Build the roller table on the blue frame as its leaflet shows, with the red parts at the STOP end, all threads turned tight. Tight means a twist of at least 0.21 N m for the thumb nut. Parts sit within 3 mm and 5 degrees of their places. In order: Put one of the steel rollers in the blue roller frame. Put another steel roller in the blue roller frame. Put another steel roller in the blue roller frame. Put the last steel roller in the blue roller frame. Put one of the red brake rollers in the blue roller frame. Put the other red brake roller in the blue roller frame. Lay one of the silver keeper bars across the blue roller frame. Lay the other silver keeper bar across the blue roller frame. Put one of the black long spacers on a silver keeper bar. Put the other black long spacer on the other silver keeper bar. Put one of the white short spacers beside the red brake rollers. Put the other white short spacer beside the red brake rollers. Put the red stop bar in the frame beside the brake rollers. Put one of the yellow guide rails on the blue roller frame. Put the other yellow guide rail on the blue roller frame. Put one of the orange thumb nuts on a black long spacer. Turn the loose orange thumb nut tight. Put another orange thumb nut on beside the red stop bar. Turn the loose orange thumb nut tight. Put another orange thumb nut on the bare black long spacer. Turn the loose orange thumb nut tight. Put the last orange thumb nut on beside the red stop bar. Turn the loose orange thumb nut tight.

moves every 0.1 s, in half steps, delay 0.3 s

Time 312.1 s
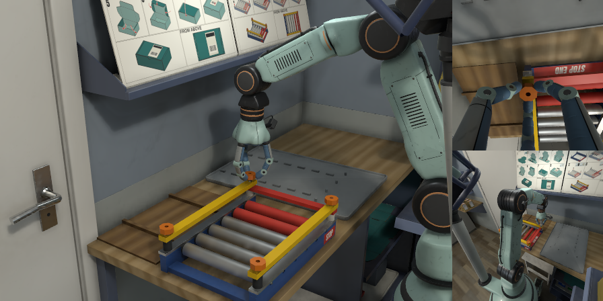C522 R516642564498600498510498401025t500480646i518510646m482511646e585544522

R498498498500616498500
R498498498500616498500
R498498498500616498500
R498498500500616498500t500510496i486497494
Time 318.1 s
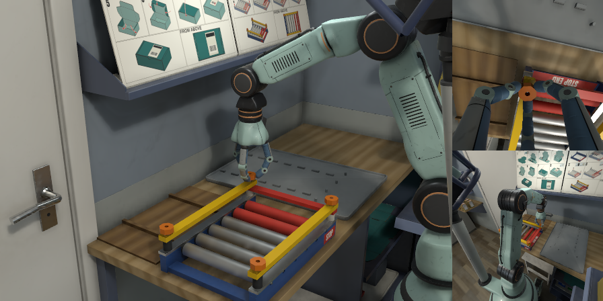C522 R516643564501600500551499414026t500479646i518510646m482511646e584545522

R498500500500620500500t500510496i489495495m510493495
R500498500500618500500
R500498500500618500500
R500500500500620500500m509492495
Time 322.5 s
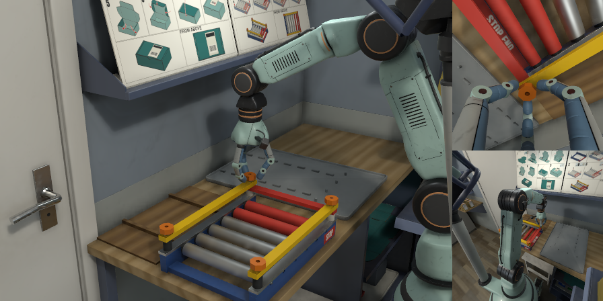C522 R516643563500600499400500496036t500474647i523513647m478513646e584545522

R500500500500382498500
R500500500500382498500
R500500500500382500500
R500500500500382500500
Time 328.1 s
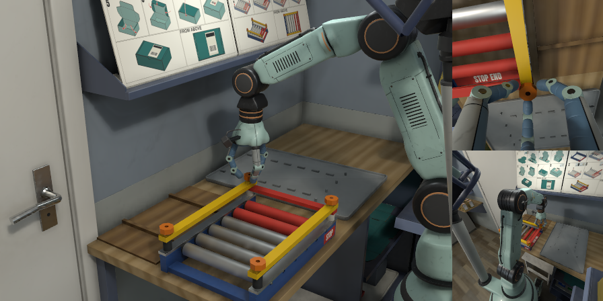C522 R516643564500600499452501588035t500475646i523513646m478513646e584545522

R500500500500382500500
R500500500500382500500
R500500500500380500500
R498500500500382500500
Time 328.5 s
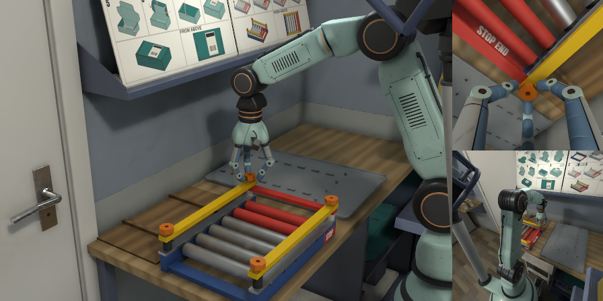C522 R516643564501600499402501518035t500475646i523513646m478513646e584545522

R500500500500382500500
R500500500500382500500
R500500500500380500500
R500500500500380500500
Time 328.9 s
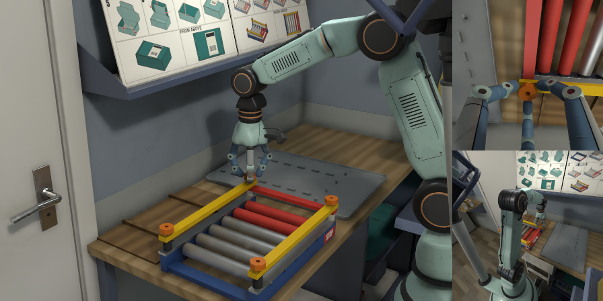C522 R516643564501600499424500435035t500475646i523513646m478513646e583545522

R500500500500380500500
R500500500502382500500t500504500i496498500m503498500
R500500500502382500500
R500500500500390500500t500504500
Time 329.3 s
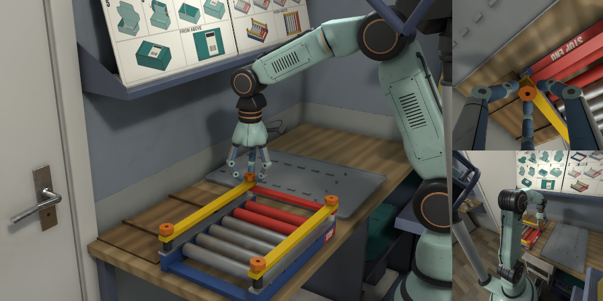C522 R516643564501600499503499400035t500475646i523513646m478513646e584545522

R500500500500430500500t500499500i496498500m503498500
R500500500500474500500t500502499i497499499m503499499
Rt500505498i493495497m507496497
Rt500510496i489493494m511494494
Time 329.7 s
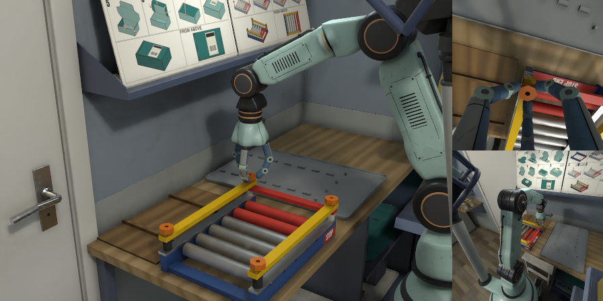C522 R516643564500600500570500428029t500478646i519512647m480511646e584545522

R500500500500510500500
R500500500500550500500t500508497
R500500500500594500500
R500498500500614500500m509493496
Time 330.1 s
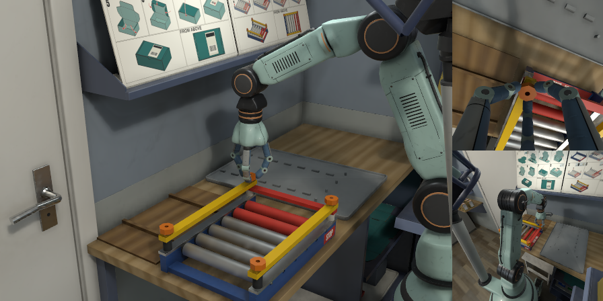C522 R516643564500600500571500429026t500479646i518511646m482511645e584545522

R500498500500618500500
R500500500500620500500
R500500500500620500500
R500500500500618500500
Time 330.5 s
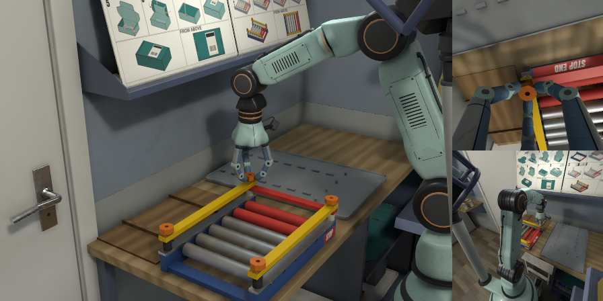C522 R516643564501600500499500400026t500479646i518511646m482511645e584545522

R500500500500616500500
R502500500500620500500
R502500500500618502500
R500500500500618502500
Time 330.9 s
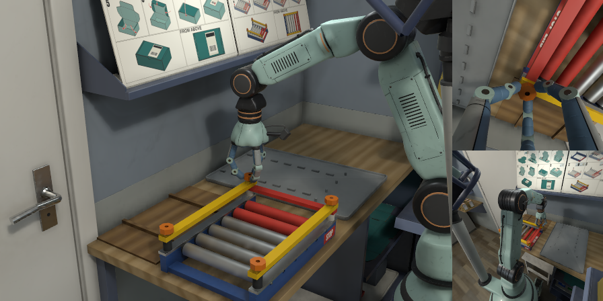C522 R516643564501600499421501439026t500479646i518511646m482511646e583545522

R500500500500618500500
R500500500500620500500
R502500500500618500500
R502500500500618500500i489495495
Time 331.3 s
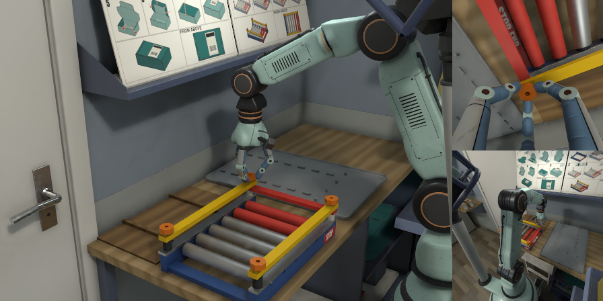C522 R516643564501600499403501523026t500479646i518511646m482511646e583545522

R500500500500618502500
R500500500500620502500
R500500500500618500500
R500500500500618500500
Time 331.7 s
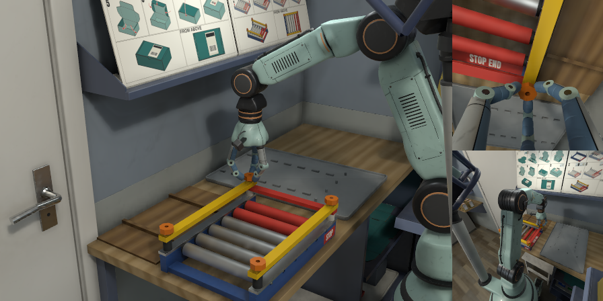C522 R516643564501600499447501585025t500480646i518511646m482511646e583545522

R500500500500618500500
R502500500500618502500
R500500500500620502500
R500500500500618500500
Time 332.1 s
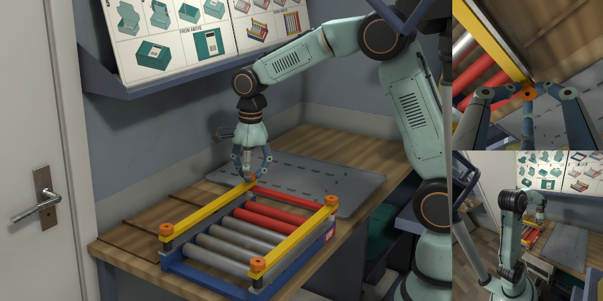C522 R516644564500600499542501591025t500480646i518511646m482511646e584545522

R500500500500618500500
R500500500500620500500
R500500500500610500500t500506498i492496497m507495497
R500500500500570500500t500502499i497499499m502498499
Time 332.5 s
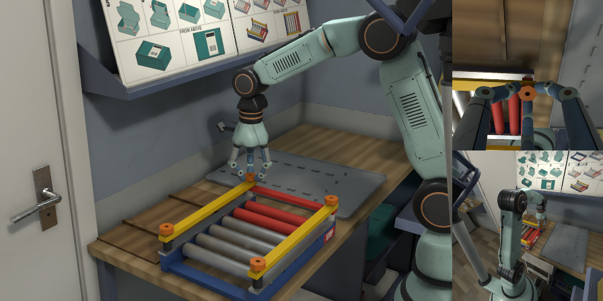C522 R516644564500600500597500523025t500480646i517511646m482511646e584545522

R500500500500530500500t500499500i501501500m499501500
Rt500497500i502501500m498501500
R500500500500490500500m498501500
R500500500500448500500
